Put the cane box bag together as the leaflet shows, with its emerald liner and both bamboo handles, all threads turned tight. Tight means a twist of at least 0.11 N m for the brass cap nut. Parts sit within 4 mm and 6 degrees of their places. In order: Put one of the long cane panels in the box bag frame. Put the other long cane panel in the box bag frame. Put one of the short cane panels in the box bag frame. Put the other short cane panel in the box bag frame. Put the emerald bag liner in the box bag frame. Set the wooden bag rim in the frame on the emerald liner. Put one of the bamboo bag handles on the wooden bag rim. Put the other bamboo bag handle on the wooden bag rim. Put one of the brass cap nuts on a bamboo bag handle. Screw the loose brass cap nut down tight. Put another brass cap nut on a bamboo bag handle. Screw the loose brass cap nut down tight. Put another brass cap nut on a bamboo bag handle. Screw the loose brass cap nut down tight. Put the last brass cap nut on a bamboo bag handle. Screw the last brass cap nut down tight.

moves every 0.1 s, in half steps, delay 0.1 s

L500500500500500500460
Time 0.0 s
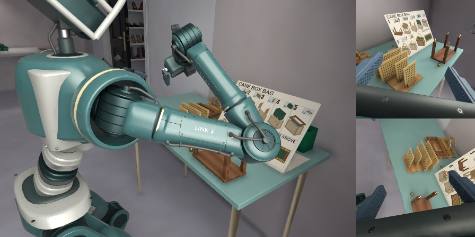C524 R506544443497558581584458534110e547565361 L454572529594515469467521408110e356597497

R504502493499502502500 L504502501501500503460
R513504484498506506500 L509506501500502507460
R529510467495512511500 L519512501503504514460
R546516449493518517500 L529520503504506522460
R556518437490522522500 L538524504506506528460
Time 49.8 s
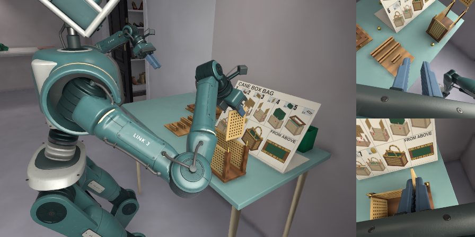C524 R558575429561571537552500414003e510580349 L477554522563571469456500410021e377550558

R517510482500502500500
R511506488
hold
hold
hold
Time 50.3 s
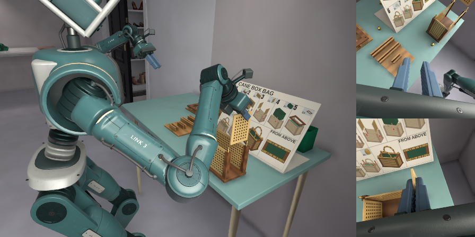C524 R561577426561571536551500414003e508580346 L477554522563571469456500410021e377550558

R500502500
R500504500
R500506500
R500508500
R500510500502500501500
R500510500
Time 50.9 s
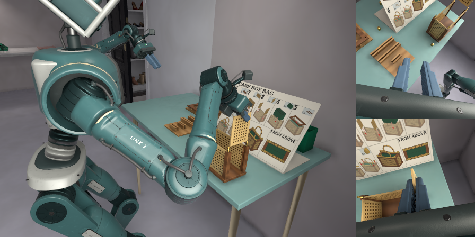C524 R561578426561571536551500414003e508581346 L477554522563571469456500410021e377550558

R500510500
R500512500
R500512500
R500510500
R500510500
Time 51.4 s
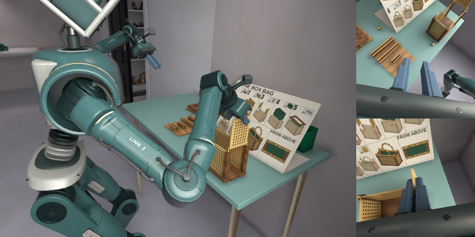C524 R561581426561571537551501414003e506582345 L477554522563571469456500410021e377550558

R500510500
R500510500
R500510500
R500510500
R500510500
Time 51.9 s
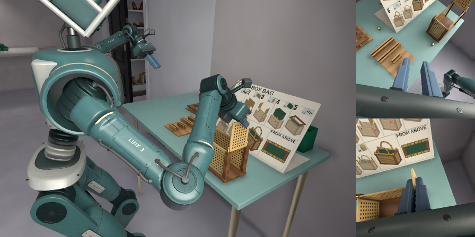C524 R561584426561571537551501414003e505583344 L477554522563571469456500410021e377550558

R500508500
hold
hold
hold
R500510500
R500520500
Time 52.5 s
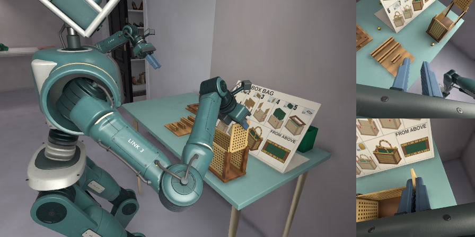C524 R561586426561571537551501414003e505584344 L477554522563571469456500410021e377550558

R498538499
R498550499501500498500
R500558500
R500560500
R500558500
